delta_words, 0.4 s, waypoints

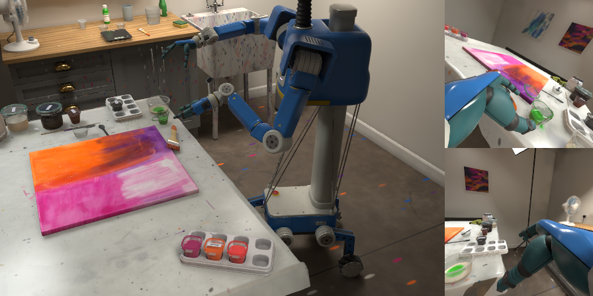R -245 743 2076, -39 68 -62, -92 -34 20, 96, tips 15 -12 123, 21 106 124, 4 106 125. L -199 846 1712, -91 38 19, 21 2 98, 44, tips 15 -6 124, 15 -87 126, 6 -44 74. Base. Camera 907, -1 51 86, 100 2 0

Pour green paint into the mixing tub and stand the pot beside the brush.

R near 1t499499500i500500500m500500500 L right 18 up 56 near 4 tipnear 2 tipright 15 open 3t500502500i500500500m500500499 B500499500
